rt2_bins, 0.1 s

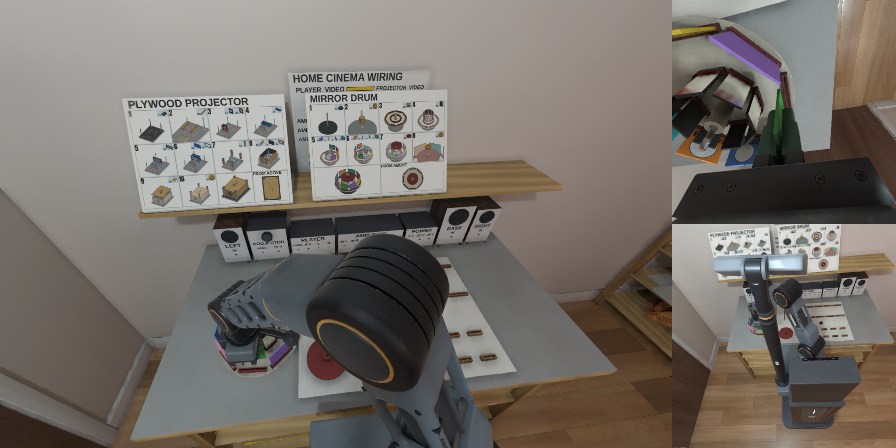R 309 326 144, 1 7 -100, -100 0 -1, 2. Base. Head -6 39. Camera 25 158 740, 77 -8 -63, -10 -100 0

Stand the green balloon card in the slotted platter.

0 128 129 122 128 127 126 254 128 128 128 128 128
